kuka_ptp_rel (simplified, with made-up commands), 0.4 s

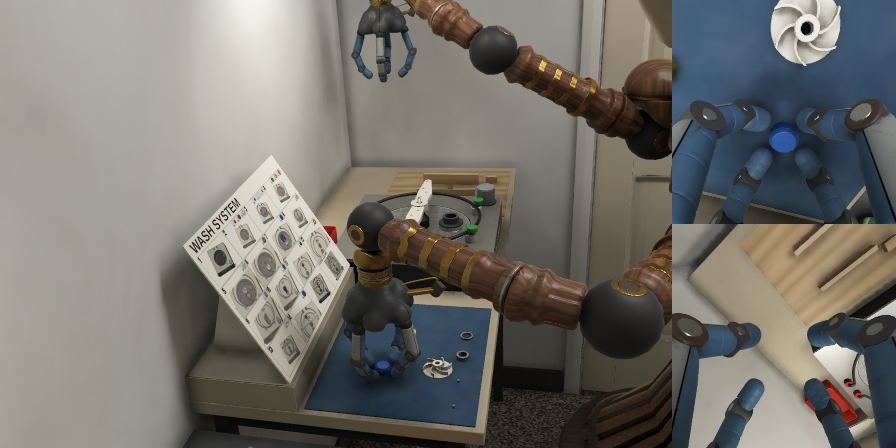R joints -16 121 80 55 69 115 43, 743 -418 1216, 0 0 -100, 0 100 0, 67, tips 0 -43 179, 44 0 178, 0 44 178, -44 0 178. L joints 64 94 -83 97 95 -97 4, 679 434 881, 0 0 -100, -87 50 0, 41, tips 0 30 179, 31 0 179, 0 -31 179, -30 0 179. Torso joints 97. Camera 507 1494 1679, 19 -88 -43, -98 -17 -10

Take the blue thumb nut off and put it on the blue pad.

R: GRIP(67.7)
L: PTP_REL {A1 -0.19, A2 0.00, A3 0.03, A4 0.02, A5 0.00, A6 -0.03, A7 0.21}
L: GRIP(40.7)
